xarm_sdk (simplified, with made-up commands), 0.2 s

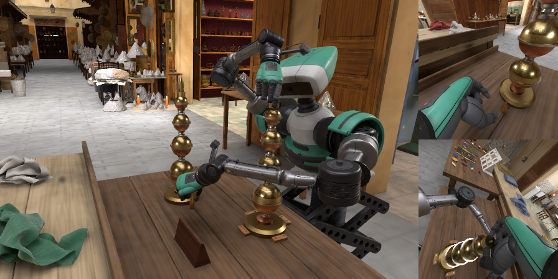R 385 118 404, -1 -1 -100, 54 84 -1, 13, tips 17 27 106, 17 67 108, 6 44 68, -10 40 61, -21 40 55. L 585 -48 89, -29 -49 -82, -86 50 1, 21, tips 15 -21 125, 15 -72 125, 6 -43 74, -10 -40 66, -21 -39 60. Base. Camera 950 877 578, -41 -87 -29, -91 42 2
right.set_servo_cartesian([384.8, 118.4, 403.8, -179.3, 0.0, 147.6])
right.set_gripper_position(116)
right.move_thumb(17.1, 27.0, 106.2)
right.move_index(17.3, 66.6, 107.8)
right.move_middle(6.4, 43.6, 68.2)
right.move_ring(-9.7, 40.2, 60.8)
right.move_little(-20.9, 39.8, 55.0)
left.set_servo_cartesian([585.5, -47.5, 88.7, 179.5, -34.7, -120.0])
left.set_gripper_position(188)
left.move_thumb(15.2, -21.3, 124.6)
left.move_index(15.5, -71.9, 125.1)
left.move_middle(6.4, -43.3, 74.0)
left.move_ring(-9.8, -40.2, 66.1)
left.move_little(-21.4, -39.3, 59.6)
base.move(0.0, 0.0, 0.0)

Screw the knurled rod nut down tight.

right.set_servo_cartesian([383.6, 116.9, 403.3, -179.3, 0.0, 121.6])
right.set_gripper_position(0)
right.move_thumb(17.8, 31.9, 104.1)
right.move_index(18.3, 59.8, 105.4)
right.move_middle(6.4, 43.6, 66.1)
right.move_ring(-9.7, 40.3, 58.5)
right.move_little(-20.8, 39.8, 53.5)
left.set_servo_cartesian([585.7, -47.6, 89.6, 179.6, -34.6, -120.0])
left.move_thumb(15.4, -21.2, 124.6)
left.move_index(15.3, -71.1, 125.2)
left.move_middle(5.6, -43.3, 74.2)
left.move_ring(-9.8, -40.5, 65.5)
left.move_little(-21.2, -39.3, 59.7)
base.move(0.1, 0.0, 0.0)
